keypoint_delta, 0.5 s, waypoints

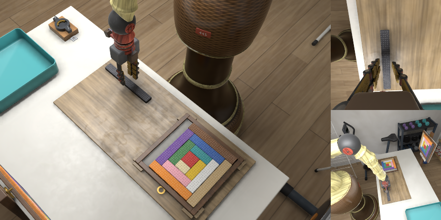R -105 1037 764, 0 100 0, -69 0 -73, 39. Base. Camera 1093, 3 86 52, 100 -3 0

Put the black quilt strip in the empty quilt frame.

R500520500499499501499499501 B500500500
